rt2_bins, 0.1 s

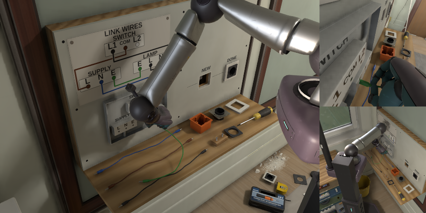R 523 -184 116, 31 -31 -90, -71 -71 0, 0, tips 15 41 105, 19 50 107, 6 45 63, -10 42 56, -22 42 51. Base. Camera 380 666 802, 11 -81 -57, -99 -14 0

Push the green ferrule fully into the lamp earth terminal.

0 128 128 128 128 128 128 254 128 128 128 128 127 127 128 128 128 128 128 128 128 128 128 128 128 128
